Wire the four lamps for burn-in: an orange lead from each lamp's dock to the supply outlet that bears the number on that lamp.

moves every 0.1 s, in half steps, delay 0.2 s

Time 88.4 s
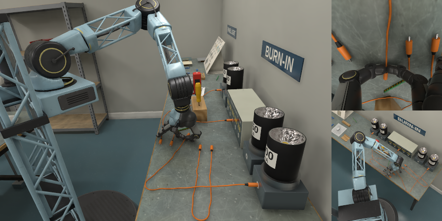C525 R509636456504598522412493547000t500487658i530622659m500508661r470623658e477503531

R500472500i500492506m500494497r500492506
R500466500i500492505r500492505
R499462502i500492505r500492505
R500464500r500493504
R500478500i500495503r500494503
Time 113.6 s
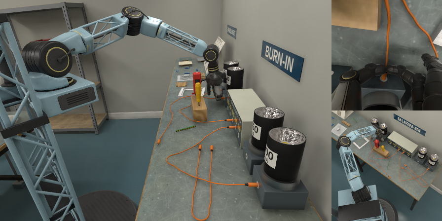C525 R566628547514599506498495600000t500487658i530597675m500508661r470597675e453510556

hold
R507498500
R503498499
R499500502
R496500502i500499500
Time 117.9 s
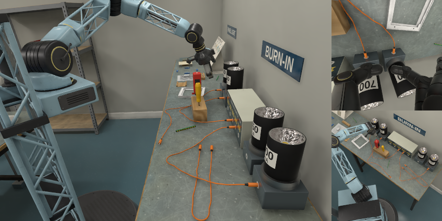C525 R560592565540589523515469594018t500478658i530624657m500519660r470622659e430484560

R485416559523518477500
R485416559523518477500e427468505
R485418555523520477500e425480508
R484424549522520478500e427486509
R480432534519518482500e433490506
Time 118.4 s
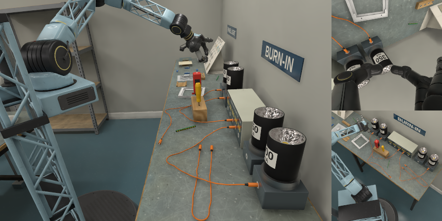C525 R556569581562572531522446581018t500478658i530624657m500519660r470622659e411471560

R473448504515518488500e441486502
R467468471512516496500e451480494
R461482439508514503500e464466481
R457496416506512509500e475456472
R455502405506512513500e485448464
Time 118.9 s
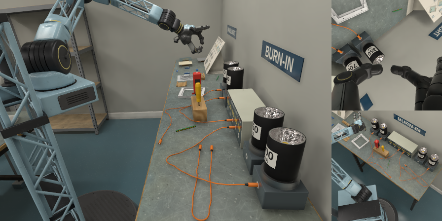C525 R549555582574561529529432568018t500478658i530624657m500519660r470622659e394465560

R454506403505512515500e490444457
R454506403502512516500e496440452
R454506400502512516500e499438447
R454506400505512515500e501440443
R452508401505512515500e504442440
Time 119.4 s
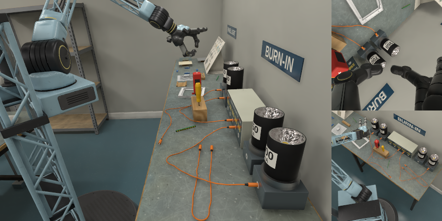C525 R537555557570567524543433561018t500478658i530624657m500519660r470622659e389453551

R452506401503512517500e506440437
R452506401503512517500e507442435
R454506400503512517500e509444432
R452508401503512517500e509448432
R454512403503514517500e511452433
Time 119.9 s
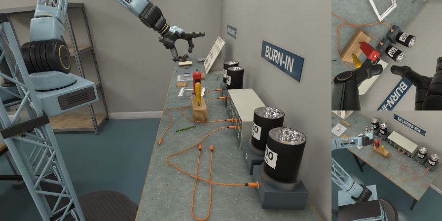C525 R524557530563575520558437552018t500478658i530624657m500519660r470622659e389438536

R455520408503516517500e513462444
R457534416500520519500e519478464
R460550426497522519500e524498492
R465566436496526521500e533518522
R465580444495530523500e542536545
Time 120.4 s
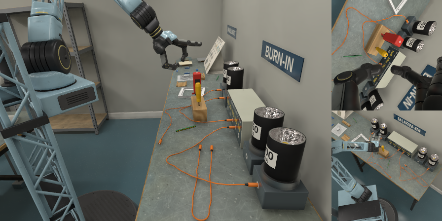C525 R511563506554583514574445540018t500478658i530624657m500519660r470622659e391427522

R468584447493530522500e548548558
R468586447493530522500e552556563
R466586446493532522500e557564562
R466586446493532522500e563570561
R468586447495530523500e568576557
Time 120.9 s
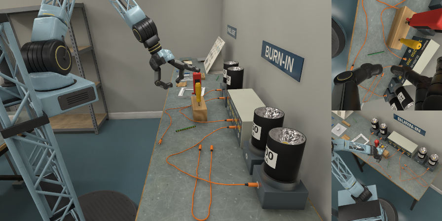C525 R502584490539592497591463519018t500478658i530624657m500519660r470622659e403437533

R468586447495530523500
R468586447493530522500
R468584447494530520500
R468580450495528518500
R470576454496524517500
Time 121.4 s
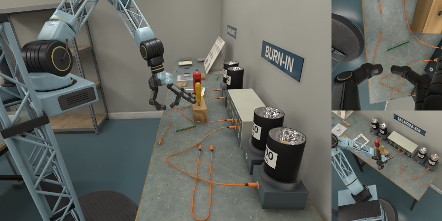C525 R493606477519597484598480496018t500478658i530624657m500519660r470622659e422458547

R475568462497516512500
R478560468498510506500
R482546476501504503500
R485534483
R491522492
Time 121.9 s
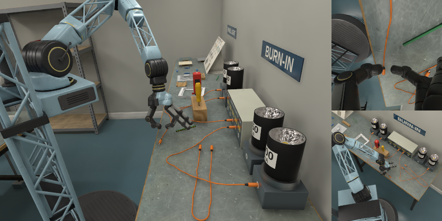C525 R485627465502598478597492477018t500478658i530624657m500519660r470622659e440477551

R493512496500500500500
hold
hold
hold
hold
hold
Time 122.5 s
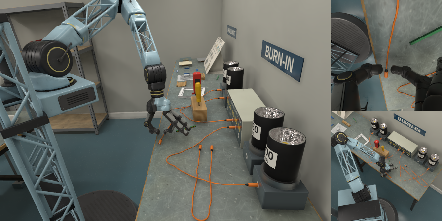C525 R483631463502598478597493477018t500478658i530624657m500519660r470622659e445481551

R503500499
hold
R501500498
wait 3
R499502497
R499504494
R500504493500498500500
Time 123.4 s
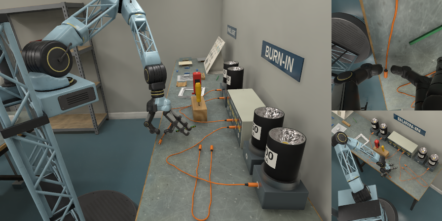C525 R483631463502598478597493477018t500478658i530624657m500519660r470622659e445481550

R500504493
R498506492
R498506492
R498504492500498500500
R498504492
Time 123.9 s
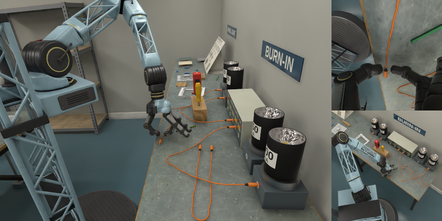C525 R483633461502598478597493478018t500478658i530624657m500519660r470622659e447483550

R498506492
R499508494
R499508494
R499508497e504516505
R499508497
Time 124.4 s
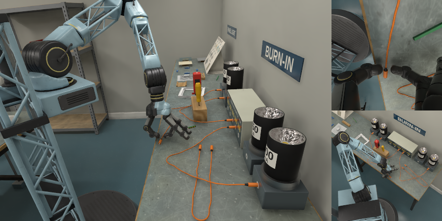C525 R483634459502598478597493478018t500478658i530624657m500519660r470622659e449485549

R500508500
R500506500
R500506500
R500500500
Rt500500501
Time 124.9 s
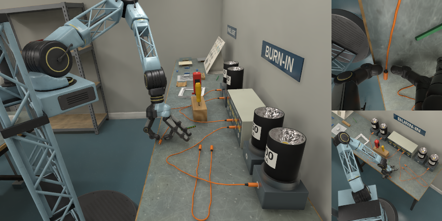C525 R482636459502598478597493478017t500479657i530624657m500519660r470622659e450487550

hold
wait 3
R500498500t500502500m500498500r500502498
Rt500505500m500495500
R500500500
R502502501t500504500m500495500r500503497
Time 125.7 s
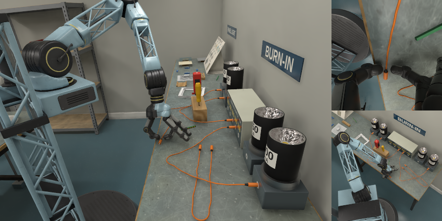C525 R482636459502598478597493478015t500480658i530624657m500519660r470622660e450487550

Rt500503500m500495500
R500502500t500503500m500495500
Rt500503500m500495500
Rt500504500m500495500
Rt500504500
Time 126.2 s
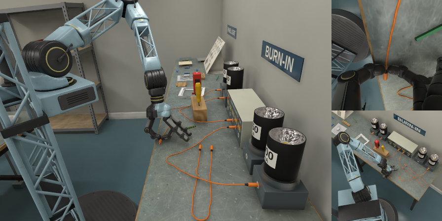C525 R483636459502598478597493478003t500485658i530624657m500512660r470621660e450487550

Rt500504500m500495500
Rt500504500m500494500
Rt500501499m500497498
R501500498t500504498i500497503m500493496r500502498
R501496498t500507496i500493506m500489493r500497502
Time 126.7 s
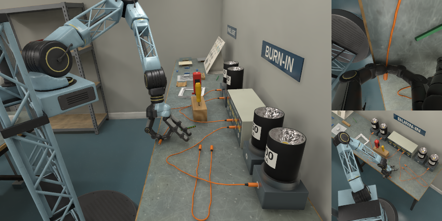C525 R483636459502598478597493478000t500487659i530624657m500508662r470621661e450487550

R501488498m500490494r500494505
R500480500t500505498i500492506m500493496r500493505
R500472500t500504498i500492506
R500464500i500492506
R500462500i500492505r500496502
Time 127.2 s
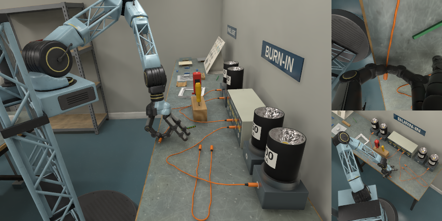C525 R483633459502598479597493478000t500487659i530616664m500508661r470612667e449485549

R498464499i500494504r500495503e478472500
R498478499r500495503
Ri500496502r500495503
Ri500497501r500496502
Ri500498501r500497502
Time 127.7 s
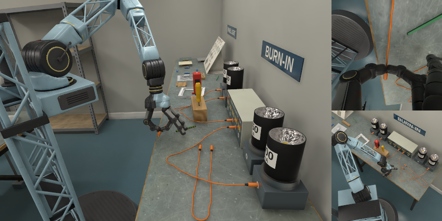C525 R482625459502598479597493478000t500487659i530607671m500508661r470606670e444477548

R500498500i500498501
R503492499500496500500
R507484497500492500500r500499500
R513470494500484500500r500500499
R519458493500478500500
R523448491500472500500r500501500
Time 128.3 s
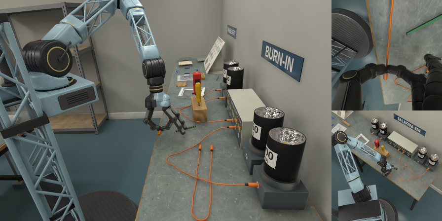C525 R483623458503598478598493481000t500487659i530602672m500508661r470603673e444475548

R527446492500466500500t500505497i500498501m500492495r500498502
R533454490498464499500i500495502m500491495r500495503
R535466490498464499500t500506496i500495503m500490494
R540480490500464500500i500495502m500489493
R544490488500464500500t500507496i500497502m500488493r500497501
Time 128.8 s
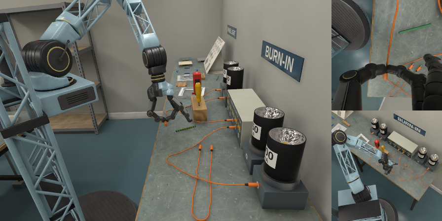C525 R490610456509598480599493509000t500487659i530600673m500508661r470601674e440464542

R544498488498464499500i500497501r500497501
R544500491499464497500r500497501
R543498490501464498500
R544498488500464500500
R544500488500464500500
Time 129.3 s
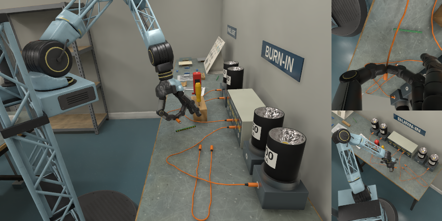C525 R502608454516598484590492542000t500488659i530595676m500508661r470596676e446460534

R544500491501462498500
R545500489501464498500
R544498488499464497500e528506475
R543500490499464497500
R544500491501464498500
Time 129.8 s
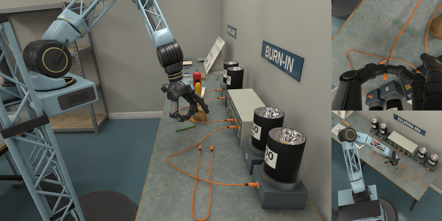C525 R514608451520598491570492570000t500488659i530594676m500508661r470595676e454459526

R547504488500464500500
R548508489500464500500
R548520489501464498500
R551530488501464498500
R554540483501464498500
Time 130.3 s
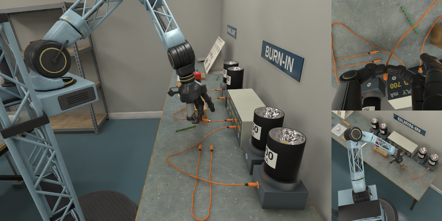C525 R526609448522597498542492590000t500488659i530594676m500508661r470595676e463462519

R555546486501466498500
R552546486499472497500
R550542490498478499500
R543532493500484500500
R533526493501492498500
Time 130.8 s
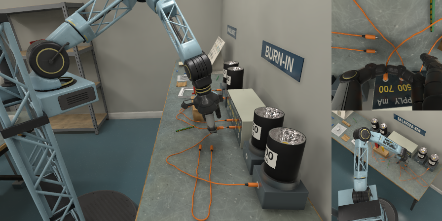C525 R541619445522597506512491599000t500488659i530594676m500508661r470595676e477473511

R522516495501496498500
R513508499m500489493
R506502502t500505497m500492495r500499500
Rt500504498i500502499m500494496r500502499
R500500500i500505498r500505498
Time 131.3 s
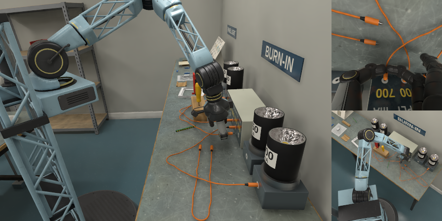C525 R549626444521597508503491600000t500488659i530594676m500508661r470595676e483481507

Ri500506498r500506498
Ri500505498r500505498
R506506499i500503498
R513512499r500502499
R516510498
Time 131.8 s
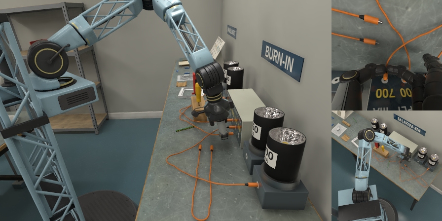C525 R549626444522597508504491600000t500488659i530600674m500508661r470600674e483481507

R512506501
R507502500i500501500
R507504500
R508502498
hold
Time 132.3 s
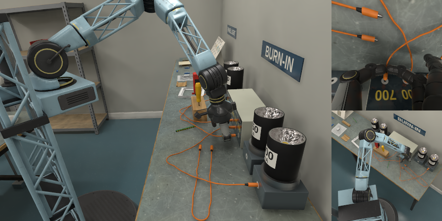C525 R552628444522597508504491600000t500488659i530602672m500508661r470602673e485484507

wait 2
R503500499
hold
R503502499m500493496
Rt500505497i500497501m500492495r500498501
Ri500495502m500491495r500497501
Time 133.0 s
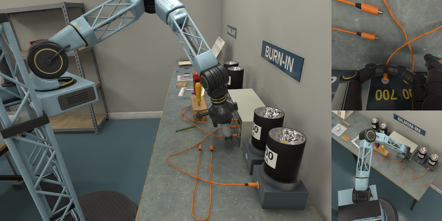C525 R553628443522597508504491600000t500488659i530603673m500508661r470602673e485484506

Rt500504498i500498501m500493496r500498501
Ri500503498m500492496r500502498
R502498501500498500500t500505497i500505498m500491495r500504498
R503496502500496500500i500503498
R503494502500492500500
R504494501500492500500t500506496i500499500m500490494r500499500
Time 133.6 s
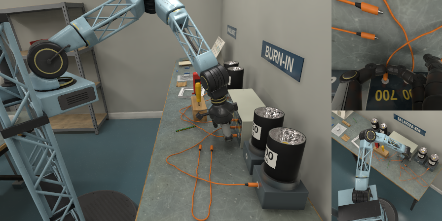C525 R554629444522597508503491600000t500487659i530602673m500508661r470602673e485484506

R506496502500494500500i500498501m500489494r500497501
R509498501t500507496i500497502m500489493r500496502
R512498501i500495503m500488493r500496502
R513498499i500495503r500495503
R514498500i500496502
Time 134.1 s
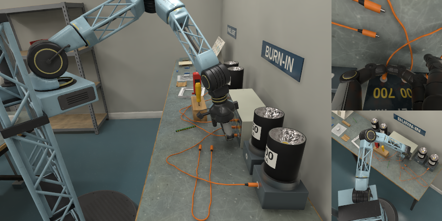C525 R554628444521597509498491600000t500487659i530601673m500508661r470601673e486484506

R514500500i500497501r500497502
R514500500i500498501r500498501
R514498500
R514498500
hold
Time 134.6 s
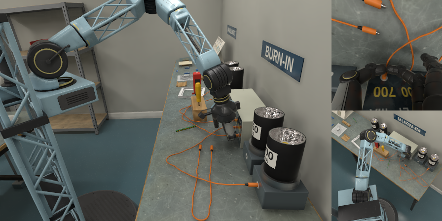C525 R556628444521597509498491600000t500488659i530595676m500508661r470596676e486485505

hold
R512498501
R507498500
R504498501
R500500500
R497500501
R496500499
Rt500506496i500499500m500490494r500499500
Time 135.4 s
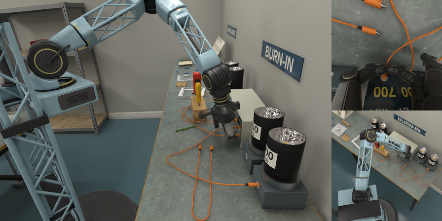C525 R556628444521597509498491600000t500488659i530595676m500508661r470595676e486485505

Rt500504497m500492496
Rt500504498i500503499m500493497r500503499
Ri500505498r500506498
Ri500506497m500494496r500506497
Rt500501498i500509495m500498497r500509495
Rt500495499i500516490m500505498r500516490
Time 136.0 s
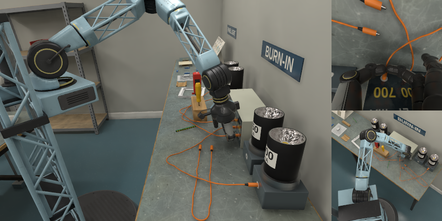C525 R555628444521597509498491600000t500487659i530598675m500508662r470599675e486484505

Rt500492499i500516490m500510499r500520486
Rt500491500i500516489m500510500r500516489
Rt500494500i500512491r500512491
Rt500497500i500508493
hold
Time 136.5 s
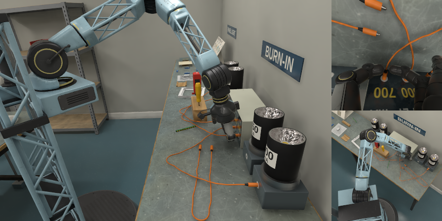C525 R555628444521597509498491600014t500480658i530619662m500517660r470621660e486484505

Ri500502498
hold
R499498502
R496496502
R493494500
R488490497500496500500
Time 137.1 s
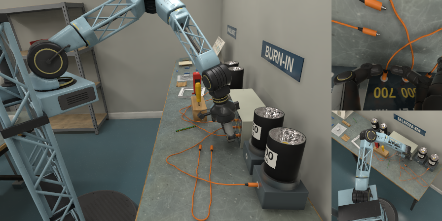C525 R555628444521597509498491600017t500478658i530625657m500519660r470624658e486484505

R482486495500490500500e494486498
R479486491500484500500e497488493
R480490487500478500500e502490487
R480496480500470500500
R482500476500466500500
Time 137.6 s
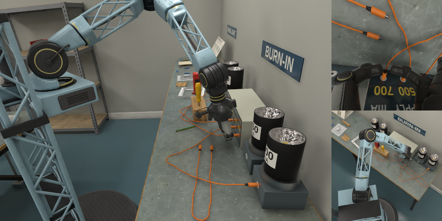C525 R551625443521597510491491599018t500478658i530625657m500519660r470624658e485481505

R482502476500464500500
R482502476499464502500
R482500476499464502500
R483500475500464500500
R482500476500464500500
